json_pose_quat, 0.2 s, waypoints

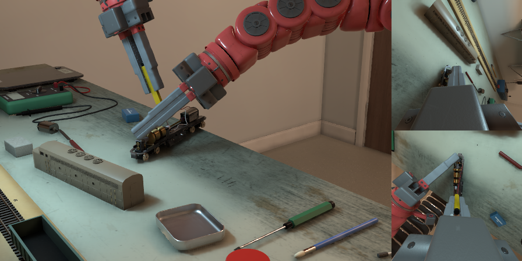R 590 -254 949, -18 33 -93, 36 -86 -37, 10. L 653 -186 899, 79 -22 -57, 44 -45 78, 0. Camera 991 447 1140, -54 -78 -32, -82 58 -3
{"right": {"position": [0.590, -0.254, 0.949], "rotation": [0.180, -0.962, -0.197, 0.055], "gripper": 0.010}, "left": {"position": [0.653, -0.186, 0.899], "rotation": [0.321, 0.783, 0.415, 0.335], "gripper": 0.000}}

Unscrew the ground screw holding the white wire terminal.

{"right": {"rotation": [0.180, -0.961, -0.202, 0.054], "gripper": 0.001}, "left": {"position": [0.653, -0.185, 0.898], "rotation": [0.320, 0.782, 0.421, 0.330]}}
